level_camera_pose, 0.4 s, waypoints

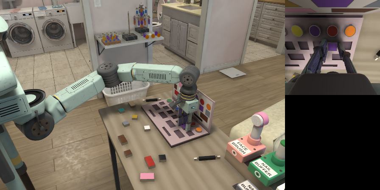R 176 616 746, 0 100 0, 39 0 -92, 33. Base. Camera 1492, -2 52 85, 100 3 0
R544654436500600500539500408033 B500500500

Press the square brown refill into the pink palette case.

R544649436
